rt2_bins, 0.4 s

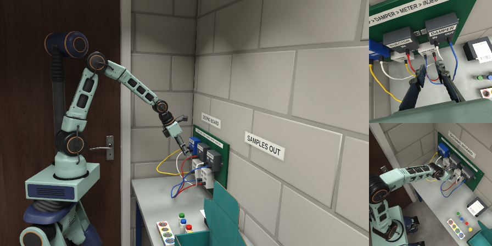R 523 256 272, 48 20 -86, 37 -93 -1, 31. Base. Camera 588 -1190 700, -5 98 -19, 100 6 4

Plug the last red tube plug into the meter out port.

0 79 110 178 128 128 128 142 128 128 128
